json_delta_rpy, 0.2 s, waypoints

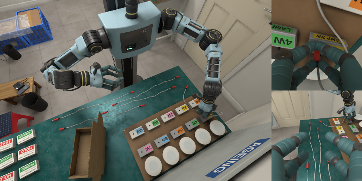R 325 -197 320, 9 91 -39, 99 -11 -2, 27, tips 19 -21 131, 19 22 131, -19 22 131, -19 -21 131. L 629 214 69, 35 9 -93, -26 97 0, 0, tips 19 4 132, 19 -7 132, -19 -7 131, -19 10 131. Base. Camera 654 -277 816, -41 22 -88, 44 90 2

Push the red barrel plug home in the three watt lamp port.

{"right": {"position": {"x": 0.5, "y": 0.1, "z": -0.2}, "rotation": {"roll": 0.0, "pitch": 0.1, "yaw": 0.0}, "grip": 0.25, "thumb": {"thumb_x": 0.0, "thumb_y": -0.2, "thumb_z": 0.1}, "index": {"index_x": 0.0, "index_y": 0.3, "index_z": 0.1}, "middle": {"middle_x": 0.0, "middle_y": 0.3, "middle_z": 0.1}, "ring": {"ring_x": 0.0, "ring_y": -0.4, "ring_z": 0.1}}, "left": {"position": {"x": -1.3, "y": -0.4, "z": -12.3}, "rotation": {"roll": -0.1, "pitch": 0.3, "yaw": 0.0}, "thumb": {"thumb_x": 0.0, "thumb_y": -11.4, "thumb_z": -5.7}, "index": {"index_x": 0.0, "index_y": 16.3, "index_z": -8.5}, "middle": {"middle_x": 0.0, "middle_y": 15.0, "middle_z": -6.9}, "ring": {"ring_x": 0.0, "ring_y": -15.4, "ring_z": -6.8}}}
